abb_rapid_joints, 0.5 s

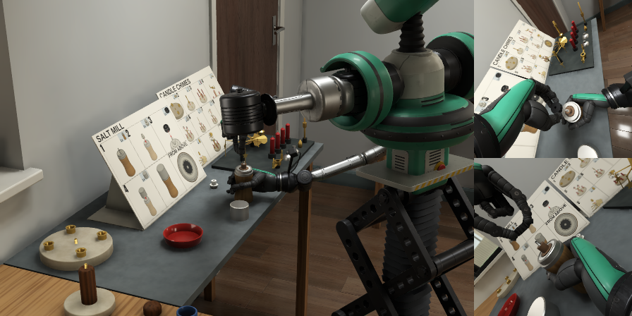R joints 33 -2 -76 62 76 19 40, 426 285 66, 2 99 -10, 100 -1 5, 0, tips 15 36 121, 22 58 123, 5 40 115, -12 51 119, -28 87 109. L joints 89 85 -96 127 69 -46 22, 429 255 175, 0 1 -100, -89 45 1, 18, tips 15 -31 124, 24 -65 125, 6 -62 125, -10 -43 56, -22 -42 51. Torso joints 293. Base. Camera -1098 1409 899, 75 -56 -37, -60 -80 0
T_ROB_R: MoveAbsJ [33.4,-1.8,-76.3,62.3,75.7,19.0,39.9], vmax, fine, tool0;
T_ROB_R: g_MoveTo 0.0;
T_ROB_R: Set_thumb [15.3,35.7,120.8];
T_ROB_R: Set_index [22.1,57.6,123.0];
T_ROB_R: Set_middle [5.0,39.7,114.9];
T_ROB_R: Set_ring [-11.8,50.7,119.2];
T_ROB_R: Set_little [-27.8,87.0,109.4];
T_ROB_L: MoveAbsJ [88.7,85.4,-96.0,127.4,68.8,-46.4,22.2], vmax, fine, tool0;
T_ROB_L: g_MoveTo 18.0;
T_ROB_L: Set_thumb [15.3,-30.6,124.0];
T_ROB_L: Set_index [23.7,-64.8,125.5];
T_ROB_L: Set_middle [6.3,-62.4,125.0];
T_ROB_L: Set_ring [-10.5,-43.0,55.9];
T_ROB_L: Set_little [-22.0,-41.6,51.2];
Set_torso [292.9];
Set_base [0.0,0.0,0.0];

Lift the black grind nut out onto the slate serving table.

T_ROB_R: MoveAbsJ [33.0,-1.6,-75.7,62.9,76.2,18.4,38.7], vmax, fine, tool0;
T_ROB_R: Set_thumb [15.4,64.0,108.6];
T_ROB_R: Set_index [20.4,43.3,118.2];
T_ROB_R: Set_middle [5.0,36.0,112.3];
T_ROB_R: Set_ring [-11.5,48.2,117.7];
T_ROB_R: Set_little [-27.7,87.9,109.5];
T_ROB_L: MoveAbsJ [91.3,79.8,-103.3,100.8,107.7,-41.9,-35.8], vmax, fine, tool0;
T_ROB_L: g_MoveTo 3.0;
T_ROB_L: Set_thumb [17.0,-46.6,119.0];
T_ROB_L: Set_index [22.3,-54.5,122.4];
T_ROB_L: Set_middle [6.4,-56.6,121.9];
T_ROB_L: Set_ring [-10.7,-43.3,55.6];
T_ROB_L: Set_little [-21.2,-40.7,52.0];
